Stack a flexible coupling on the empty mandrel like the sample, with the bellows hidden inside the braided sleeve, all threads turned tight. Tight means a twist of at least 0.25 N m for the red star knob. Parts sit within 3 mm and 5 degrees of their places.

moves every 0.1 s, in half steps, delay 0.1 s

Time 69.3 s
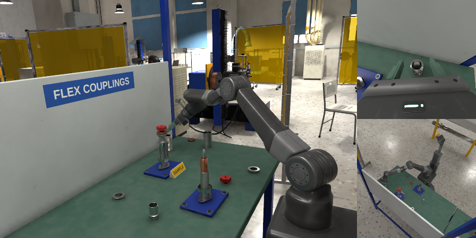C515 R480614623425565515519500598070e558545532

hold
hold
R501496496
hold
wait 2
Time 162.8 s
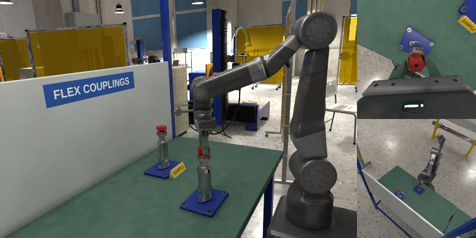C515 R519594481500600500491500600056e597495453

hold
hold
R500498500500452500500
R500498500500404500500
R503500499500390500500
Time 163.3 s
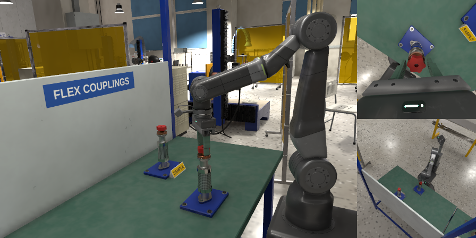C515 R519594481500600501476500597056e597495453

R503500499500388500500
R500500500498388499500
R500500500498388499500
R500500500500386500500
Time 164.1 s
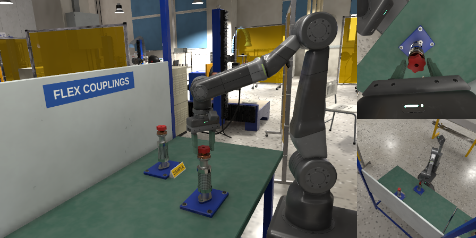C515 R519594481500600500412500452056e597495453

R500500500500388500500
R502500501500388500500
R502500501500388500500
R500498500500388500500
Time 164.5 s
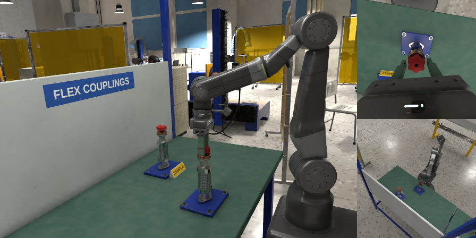C515 R519594481500600500469500405056e597495453

R500498500500386500500
R500500500500386500500
R502500501500388500500
R502500501500388500500
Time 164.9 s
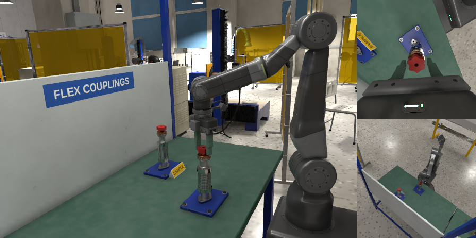C515 R519594481500600500561500421056e597495453

R500500500500388500500
R500500500500388500500
R500498500500394500460
R502498501500432500460
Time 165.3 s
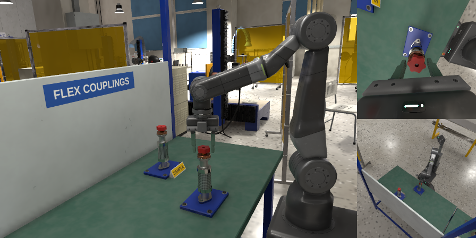C515 R519594481500600500599500485056e597495453

R503500499500472500460
R503500499500492500500
R500500500500498500460
R500500500500500500490
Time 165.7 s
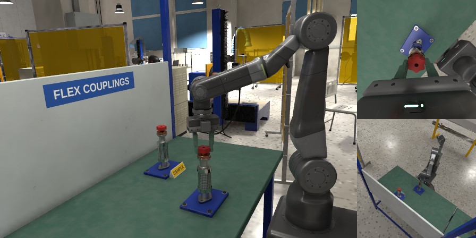C515 R519594481500600500599500517044e597495453

R500500500500500500490
R500500500500500500490
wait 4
R500500500500544500500
R500500500500590500500
R500500500500604500500
R500500500500604500500
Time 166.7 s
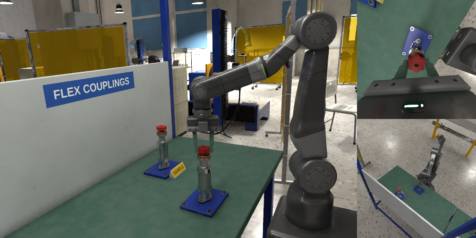C515 R519594481500600500599500484044e597495453

R500500500500604500500
R500500500500604500500
R502500501500604500500
R502500501500604500500
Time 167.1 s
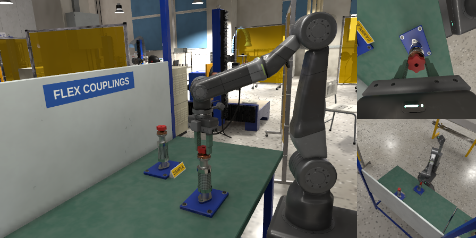C515 R519594481500600500557500418044e597495453

R502500501500604500500
R502500501500606500500
R500500500500606500500
R501500498500604500500
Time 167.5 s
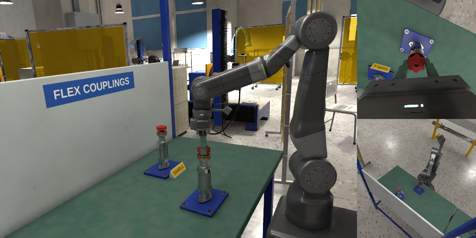C515 R519594481500600500491500400044e597495453

R501500498500604500500
R501500498500604500500
R501500498500604500500
R501500498500604500500
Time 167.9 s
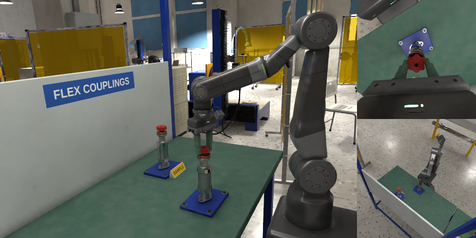C515 R519594481499600500416500446044e597495453

R501500498500604500500
R501500498500606500500
R501500498498606499500
R501500498498598499500
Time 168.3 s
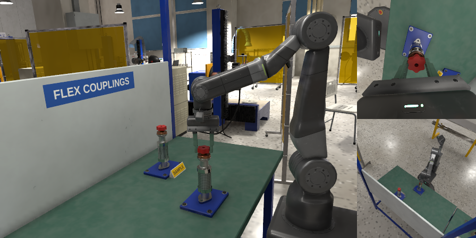C515 R519594481500600501403499522044e597495453

R500500500500562500500
R502500501500524500500
hold
hold
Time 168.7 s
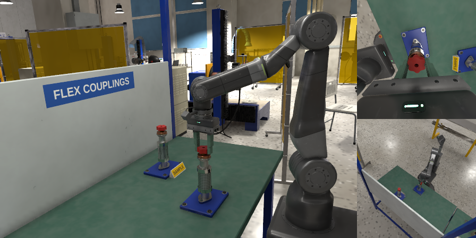C515 R519594481500600500422500563044e597495453

R502500501500504500526
hold
hold
hold
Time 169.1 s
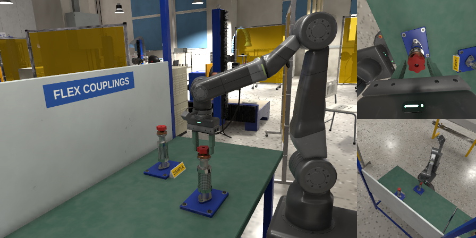C515 R519595481500600500423500564066e597495453

hold
hold
R500486500
R500460500
R500430500
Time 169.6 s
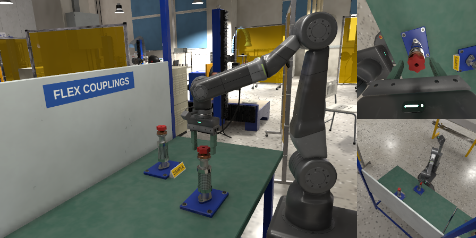C515 R519593481500600500424500565070e598495453

R500406500
R502400501
R503412499
R500438500
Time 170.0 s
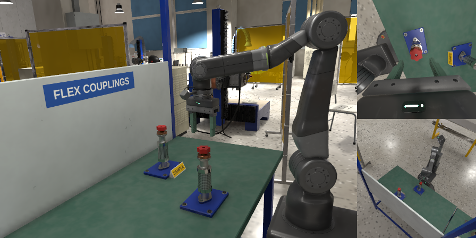C515 R519575481500600500424500565070e604495452

R500468500
R500488500
hold
hold
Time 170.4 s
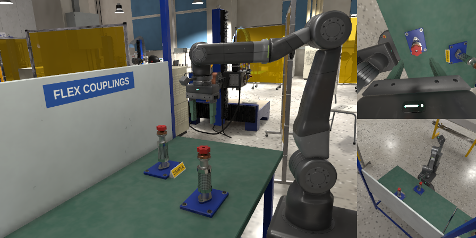C515 R519566481500600500424500565070e606495452

hold
hold
hold
hold
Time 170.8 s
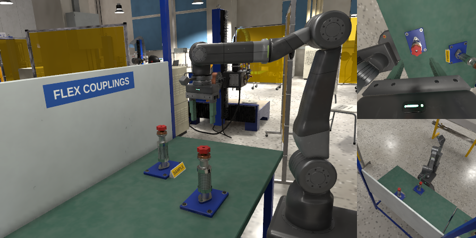C515 R519566481500600500424500565070e606495452

hold
hold
hold
hold
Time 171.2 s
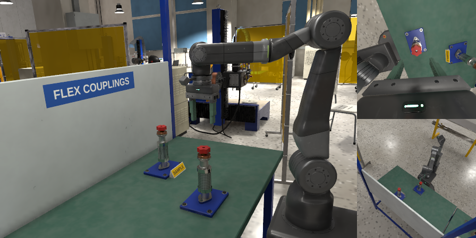C515 R519566481500600500424500565070e606495452

done
